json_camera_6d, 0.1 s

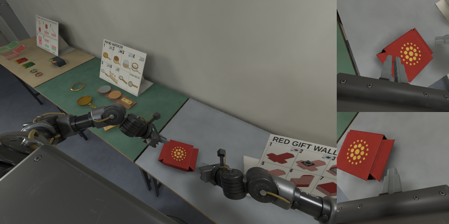R 162 249 685, -23 7 97, 97 -8 24, 0. L -19 139 725, 60 42 68, 39 59 -71, 7. Base. Camera 727, 0 -67 -75
{"right": {"position": [0.162, 0.249, 0.685], "rotation": [-0.097, -0.994, 0.052, 0.968, -0.082, 0.239], "gripper": 0.000}, "left": {"position": [-0.019, 0.139, 0.725], "rotation": [0.696, -0.692, -0.193, 0.388, 0.588, -0.710], "gripper": 0.007}, "base": [0.000, 0.000, 0.000]}

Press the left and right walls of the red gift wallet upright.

{"right": {"position": [0.163, 0.246, 0.700], "rotation": [0.079, -0.990, 0.113, 0.961, 0.106, 0.254], "gripper": 0.000}, "left": {"position": [-0.037, 0.145, 0.730], "rotation": [0.624, -0.770, -0.134, 0.508, 0.530, -0.679], "gripper": 0.009}, "base": [0.000, 0.000, 0.000]}
